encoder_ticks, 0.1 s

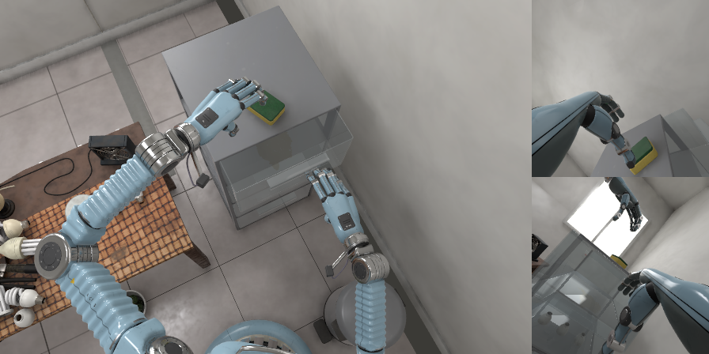R joints 20 12 -10 107 46 -43 -29, 585 4 794, 35 32 -88, 66 58 48, 108, tips 16 23 126, 25 155 127, 6 155 128, -11 156 122, -28 156 103. L joints 43 76 -12 108 73 -42 12, 643 234 1038, 34 -16 -93, -83 41 -38, 84, tips 16 -39 127, 25 -139 127, 6 -139 127, -11 -140 122, -27 -143 106. Torso joints 287. Camera 229 39 1899, 31 11 -94, 32 -95 0
2280,2189,1937,3269,2575,1560,1717,108,16,23,126,25,155,127,6,155,128,-11,156,122,-28,156,103,2539,2908,1914,3274,2880,1565,2187,84,16,-39,127,25,-139,127,6,-139,127,-11,-140,122,-27,-143,106,287

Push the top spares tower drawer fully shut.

2357,2191,1883,3188,2529,1612,1778,108,16,23,126,25,155,127,7,157,127,-11,156,122,-28,156,103,2507,2917,1939,3293,2878,1589,2198,84,16,-38,127,25,-139,127,6,-139,127,-11,-140,122,-27,-143,107,286
